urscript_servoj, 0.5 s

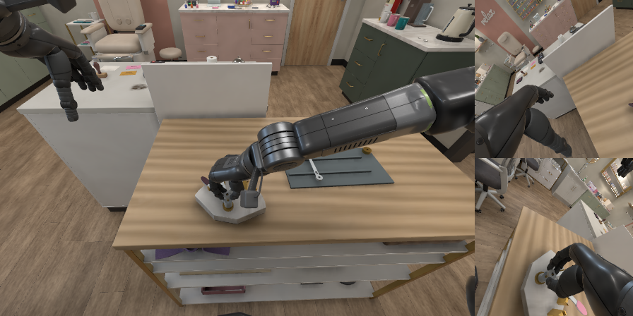R joints 116 34 -120 122 70 -36 39, 400 -26 90, 6 -3 -100, 50 87 0, 11, tips 14 33 124, 24 59 125, 6 60 125, -10 43 56, -22 42 51. L joints 107 51 -70 102 -103 96 -132, 499 239 319, 0 0 -100, -100 0 0, 96, tips 15 12 123, 21 -106 124, 4 -106 125, -13 -107 122, -28 -104 102. Torso joints 284. Camera 99 -10 518, 71 -10 -70, -13 -99 1
servoj([2.0174, 0.5914, -2.0887, 2.1327, 1.2166, -0.6209, 0.6826]) # right
rq_move(225) # right
set_thumb([0.014, 0.033, 0.124]) # right
set_index([0.024, 0.059, 0.125]) # right
set_middle([0.006, 0.060, 0.125]) # right
set_ring([-0.010, 0.043, 0.056]) # right
set_little([-0.022, 0.042, 0.051]) # right
servoj([1.8741, 0.8845, -1.2142, 1.7810, -1.7990, 1.6689, -2.3008]) # left
rq_move(0) # left
set_thumb([0.015, 0.012, 0.123]) # left
set_index([0.021, -0.106, 0.124]) # left
set_middle([0.004, -0.106, 0.125]) # left
set_ring([-0.013, -0.107, 0.122]) # left
set_little([-0.028, -0.104, 0.102]) # left
set_torso([0.284])

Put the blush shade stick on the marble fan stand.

servoj([1.9842, 0.5912, -2.0921, 2.1312, 1.1650, -0.6202, 0.7074]) # right
rq_move(255) # right
set_thumb([0.014, 0.048, 0.119]) # right
set_index([0.022, 0.051, 0.122]) # right
set_middle([0.006, 0.051, 0.121]) # right
set_ring([-0.011, 0.042, 0.056]) # right
set_little([-0.021, 0.041, 0.051]) # right
